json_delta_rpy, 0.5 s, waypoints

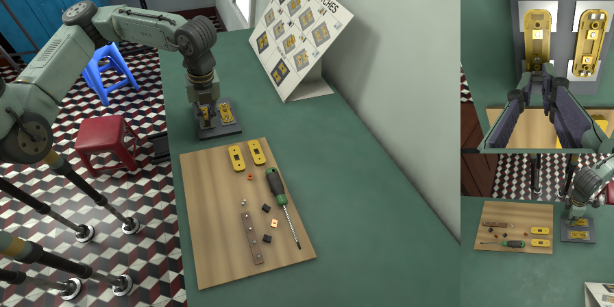R 625 137 50, -1 0 -100, 99 13 -1, 13. Camera 651 -358 552, 5 58 -81, 99 -11 -2

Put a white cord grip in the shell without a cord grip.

{"arm": {"position": {"x": 0.1, "y": 0.0, "z": -5.5}, "rotation": {"roll": 0.0, "pitch": 0.1, "yaw": 0.0}, "grip": 0.07}}
